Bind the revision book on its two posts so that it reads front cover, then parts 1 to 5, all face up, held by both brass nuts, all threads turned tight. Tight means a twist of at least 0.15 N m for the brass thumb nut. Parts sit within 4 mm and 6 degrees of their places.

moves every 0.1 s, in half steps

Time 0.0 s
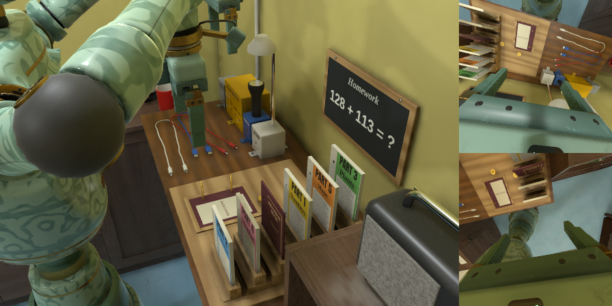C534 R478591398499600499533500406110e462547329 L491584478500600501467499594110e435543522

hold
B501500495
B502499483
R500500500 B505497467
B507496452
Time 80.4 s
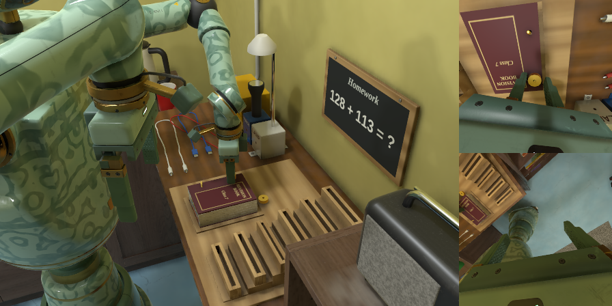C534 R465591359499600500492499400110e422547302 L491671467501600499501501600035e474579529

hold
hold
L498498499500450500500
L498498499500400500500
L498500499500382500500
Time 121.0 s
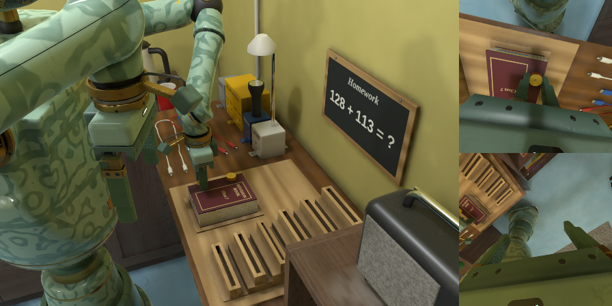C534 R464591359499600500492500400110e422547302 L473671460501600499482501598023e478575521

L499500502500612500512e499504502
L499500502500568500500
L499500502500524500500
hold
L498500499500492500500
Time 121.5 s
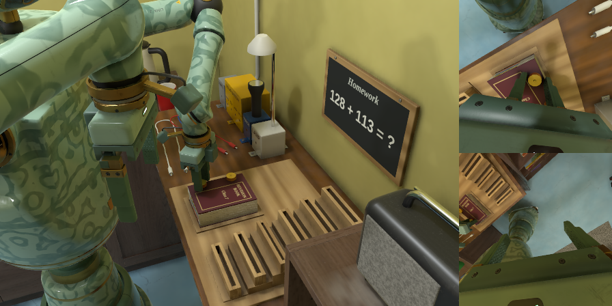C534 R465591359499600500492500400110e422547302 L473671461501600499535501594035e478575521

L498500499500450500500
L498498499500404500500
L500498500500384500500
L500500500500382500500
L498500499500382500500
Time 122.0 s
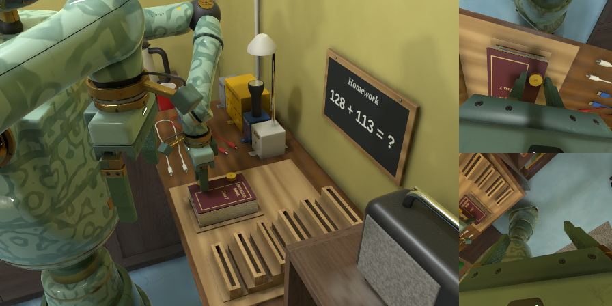C534 R464591359499600500492500400110e422547302 L473671460500600499456501590035e476582525

L498500499498380499500
L500500500501380498500
L500500500500382500500
L498500499500382500500
L498500499500382500500
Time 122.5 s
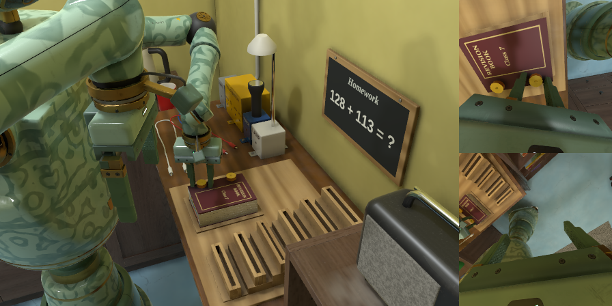C534 R465591359499600500492500400110e422547302 L472671460500600499400500500035e473593530

L500500500500382500500
L500500500500380500500
L498500499501382498500
L498500499501382498500
L498500499500382500500
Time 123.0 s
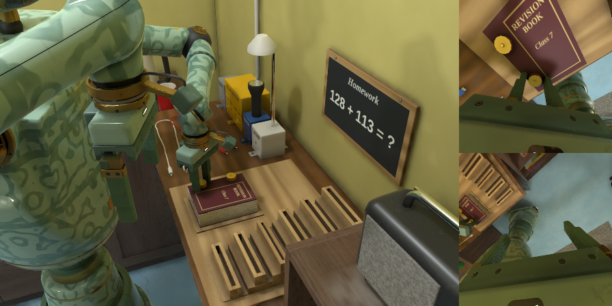C534 R465591359499600500492500400110e422547302 L472671460501600499457500410035e468603532

L500500500500382500500
L500500500500380500500
L498498499500380500500
L498500499500382500500e485528499
L498500499500382500500e494512500
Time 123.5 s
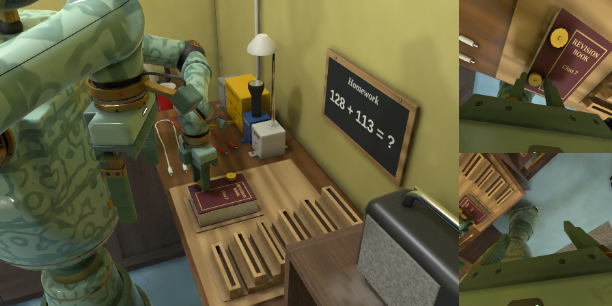C534 R464591359499600500492500400110e422547302 L472671460501600499563499422035e463613533

L500500500500382500500e500498500
L500498500500382500500
L500498500500382500500e488524498
L498500499499388502483
L498500499499430502500
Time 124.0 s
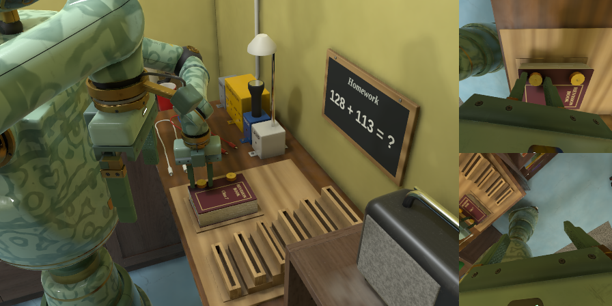C534 R464591359499600500492500400110e422547302 L473671460501600499598499519025e461617532

L498500499500474500500
hold
L498500499500502500492
hold
hold
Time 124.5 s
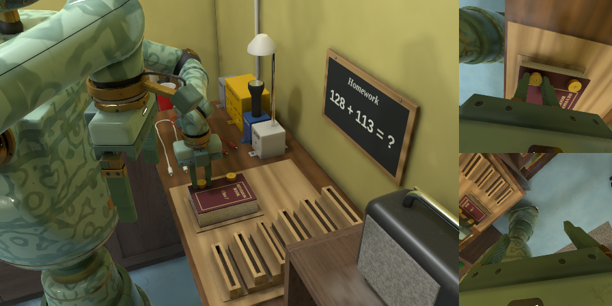C534 R465591359499600500492499400110e422547302 L473671460501600499595499530025e460618532

L500500500500550500500
L500500500500600500500
L500500500500616500500
L500500500501618498500
L500500500501620498500
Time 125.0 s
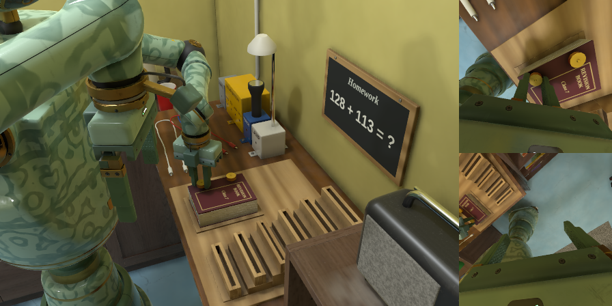C534 R464591359499600500492499400110e422547302 L472671460501600499588499452025e464611533

L502500501501618498500
L502500501501618498500
L502500501501620498500e520458497
L502500501498620499500
L503500499498618499500
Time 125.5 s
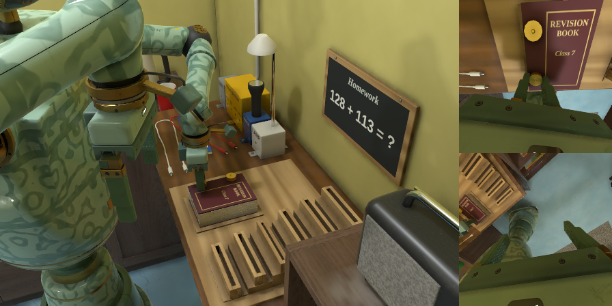C534 R464591359499600500492499400110e422547302 L472671461500600499495499400025e469601532

L503500499499618497500
L503500499499620497500
L503500499500620500500
L503500499500618500500e517456487
L503500499498620499500
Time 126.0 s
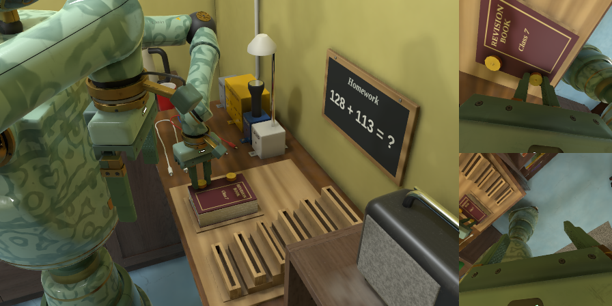C534 R464591359499600499492499400110e422547302 L472671461500600499408500461025e473590529

L503500499498620499500
L501500498500620500500
L501500498501618498500
L501500498501618498500
L501500498500618500500
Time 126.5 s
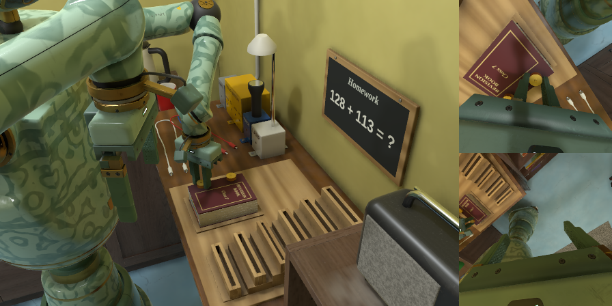C534 R465591359499600500492499400110e422547302 L473671460501600499425501566025e477580524

L500500500500620500500
L500500500500620500500e507476481
L500500500500620500500e502492494
L499500502500610500510e501498498
L499500502500570500500
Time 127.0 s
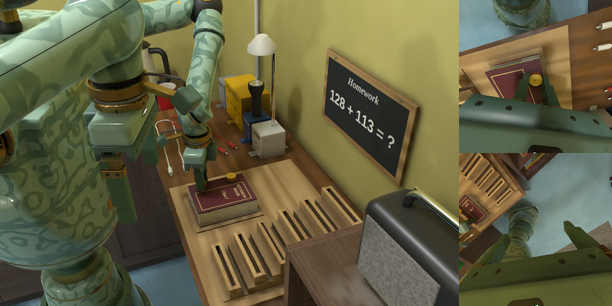C534 R464591359499600500492500400110e422547302 L473671460501600499525501597033e478575520

hold
hold
L498500499500492500500
L498500499500450500500
L500500500500406500500
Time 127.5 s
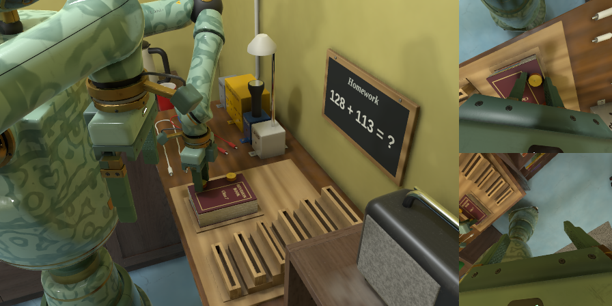C534 R464591359499600500492500400110e422547302 L472671460501600499520501598035e478576521

L500500500500386500500
L498500499500382500500
L498500499500380500500
L500498500500382500500
L500498500501380498500
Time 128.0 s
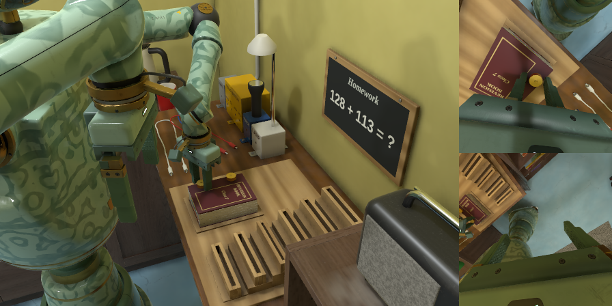C534 R464591359499600500492500400110e422547302 L472671460500600499429501571035e475586527

L498500499501380498500
L498500499498380499500
L500500500498380499500
L499500502500382500500
L498500499500382500500
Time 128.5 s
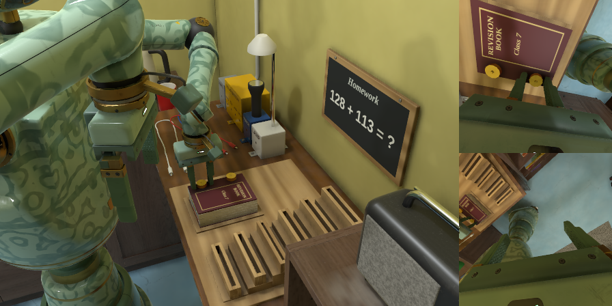C534 R464591359499600500492500400110e422547302 L473671460501600499410500456035e471597531

L498500499500382500500
L498500499500380500500
L500500500500382500500
L500500500500382500500
L498500499500380500500
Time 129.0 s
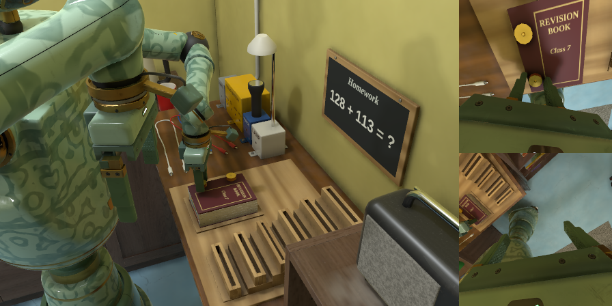C534 R465591359499600500492500400110e422547302 L473671460501600499500499400035e466607533

L499500497500382500500
L501500498500382500500
L500500500502382501500e492516497
L497500501502382501500e503496499
L500498500500382500500e500498500
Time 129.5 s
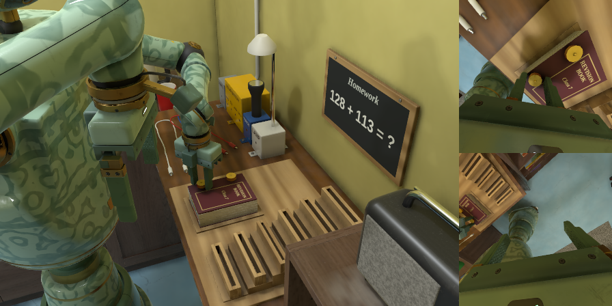C534 R464591359499600500492500400110e422547302 L473671460501600499585499447035e463613533

L500498500500382500500
L498500499500388500484
L498500499500430500500
L500500500500476500500
hold
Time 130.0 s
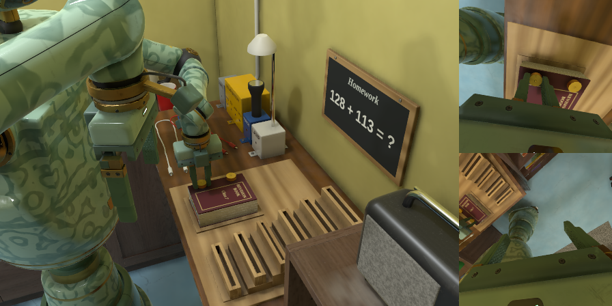C534 R464591359499600500492500400110e422547302 L473671460501600499595499530023e460618532

L498500499500508500494
L498500499500550500500
L500500500500594500500
L500500500500616500500
L500500500500620500500
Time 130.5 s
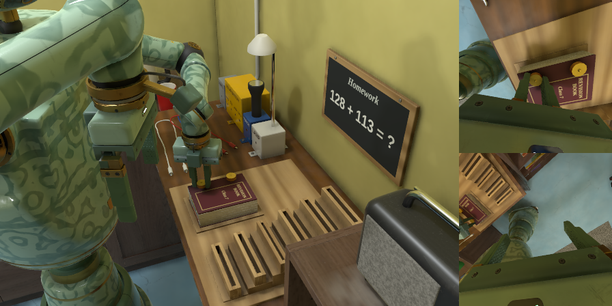C534 R464591359499600500492499400110e422547302 L472671460501600499596499472023e463612533

L500500500500618500500
L500500500500620500500e522458499
L502500501500620500500
L502500501501618498500
L502500501499618497500
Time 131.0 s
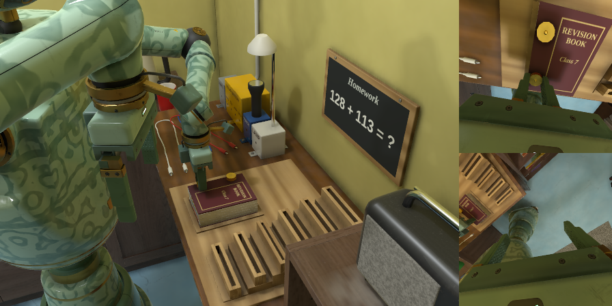C534 R464591359499600500492499400110e422547302 L472671460500600499517499401023e469602532

L502500501498618499500
L503500499500618500500
L503500499501618498500
L503500499498620499500e517458489
L503500499498618499500
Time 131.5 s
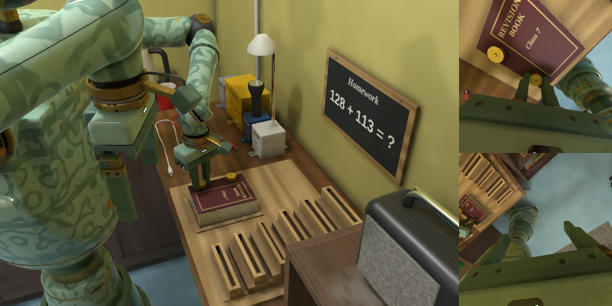C534 R464591359499600499492499400110e422547302 L472671461500600499419500442023e473592529

L503500499499618497500
L501500498499618497500
L501500498500620500500
L501500498500620500500
L500500500501620498500e515454476
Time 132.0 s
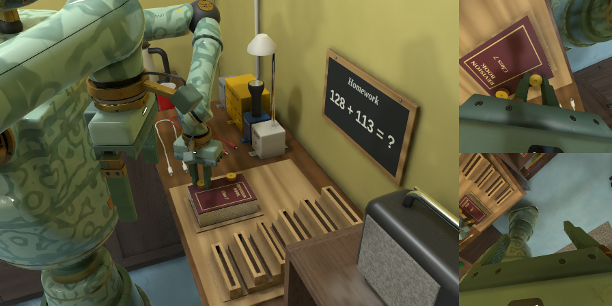C534 R464591359499600500492499400110e422547302 L472671460500600499407501536023e476582525

L500500500501620498500
L500500500500622500500e509468482
L500500500500614500500e504482489
L500500500500572500500
hold
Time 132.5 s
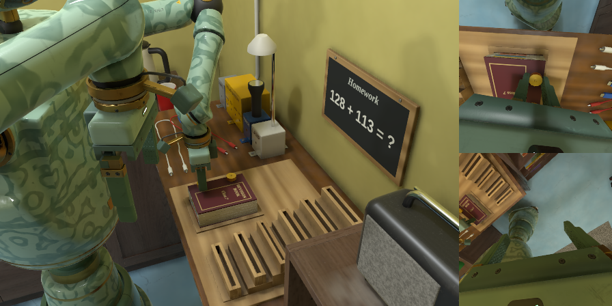C534 R465591359499600500492499400110e422547302 L473671460501600499485501599025e478574520

L499500502500506500492
hold
hold
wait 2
L499500502502542501500e499508502
L499500502502582501500e499508502
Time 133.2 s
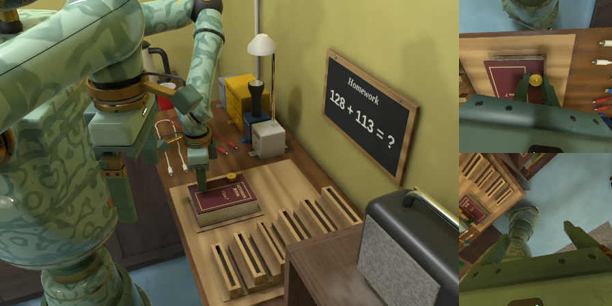C534 R465591359499600500492500400110e422547302 L473671460501600499501501600025e478575521

L497500501500596500500e501498498
L497500501500598500500e501498498
L499500502502596501500
L501500503500590500500
L501498503500560500500
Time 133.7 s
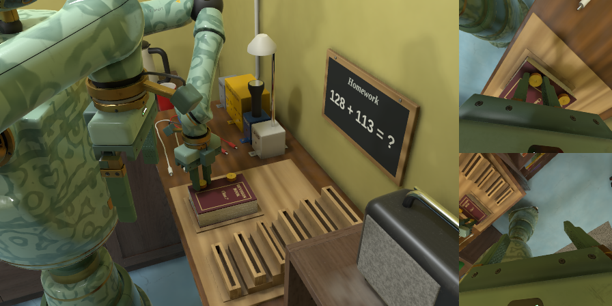C534 R464591359499600500492500400110e422547302 L472671460500600498577501564025e479573519

hold
L501498503
L501498503501502498500
hold
hold
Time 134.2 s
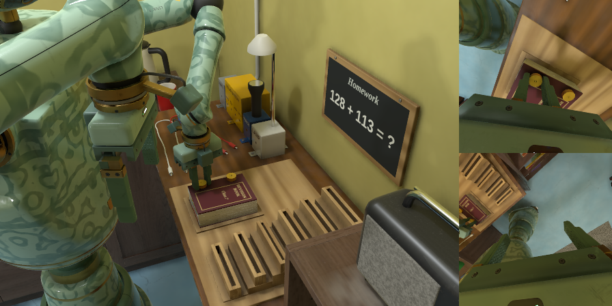C534 R464591359499600500492500400110e422547302 L472671460501600498583500555025e479572518

L501498503503500499510
hold
hold
hold
L500500500500492500500
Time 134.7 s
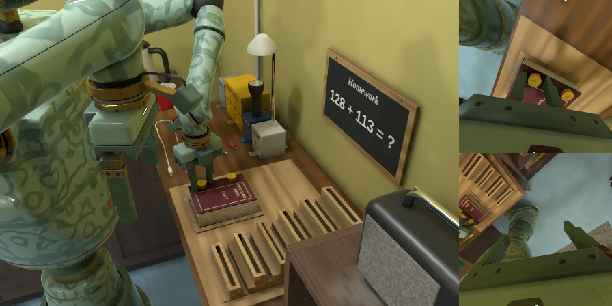C534 R465591359499600500492499400110e422547302 L472671460501600499584500555035e479571518

L500500500500460500500
L498500499498426499500
L498500499498410499500
L500500500500408500500
L500498500500408500500
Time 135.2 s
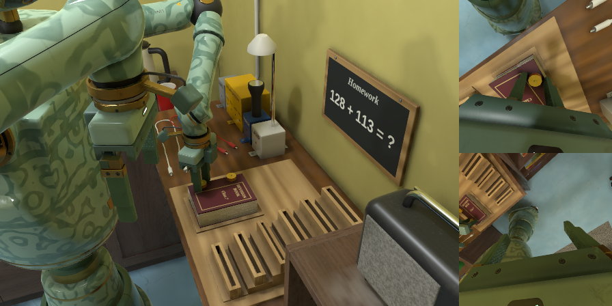C534 R464591359499600500492500400110e422547302 L473671460501600499534500594035e478577522

L498498499500408500500
L498500499500408500500
L500500500500414500500
L500500500498446499500
hold
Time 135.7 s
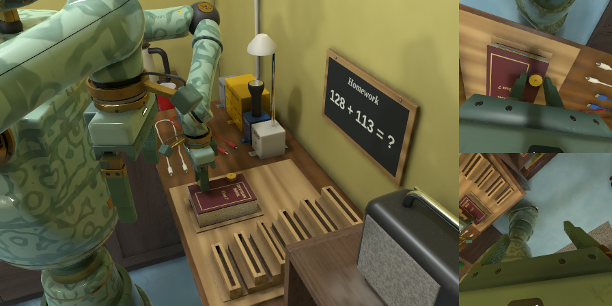C534 R465591359499600500492500400110e422547302 L473671460501600499461501592035e476585526

hold
L498500499500500500484
hold
hold
hold
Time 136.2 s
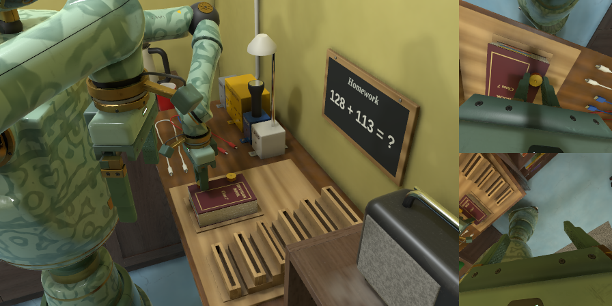C534 R465591359499600500492500400110e422547302 L473671460501600499460501591024e475585526

L498498499500508500493
L498498499500540500504
L500498500500574500500
L500498500500590500500
L500498500500588500500
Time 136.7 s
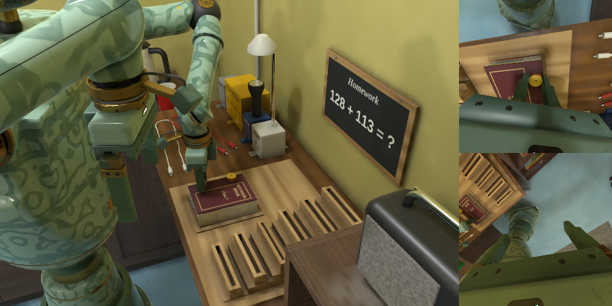C534 R464591359499600500492499400110e422547302 L472671460501600499512501599026e477581524

L499498502500556500490
L499498502500520500490
hold
hold
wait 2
L499500502502540501500
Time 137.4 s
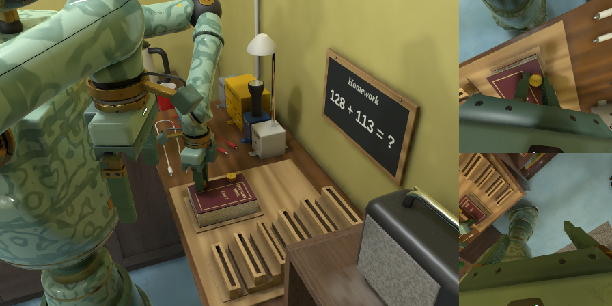C534 R465591359499600500492500400110e422547302 L473671460501600498528501596024e477578523

L499500502503578499500
L499498502501590498504
L499498502500588500500
L501498503502558501500
L501498503502520501490
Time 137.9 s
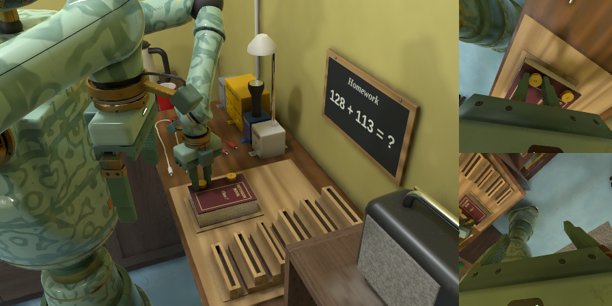C534 R464591359499600500492500400110e422547302 L472671460500600499582500557025e479572518

L501498503501504498500
hold
hold
hold
L501498503503540499500
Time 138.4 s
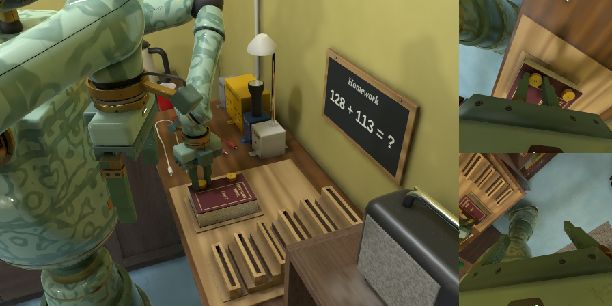C534 R464591359499600500492500400110e422547302 L472671460501600499585500553025e479571518

L501498503503574499500
L501498503500558500500
hold
L502500501501502498504
hold
hold
